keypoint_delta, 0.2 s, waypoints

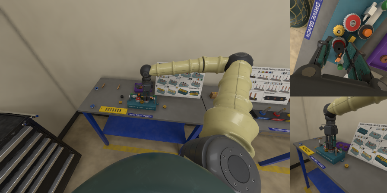R 10 595 595, 0 100 -1, -10 1 100, 40. Base. Head -35 45. Camera 702, 0 71 71, 100 0 0

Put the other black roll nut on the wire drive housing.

R496487501500499505501499496 B500500500 E501500
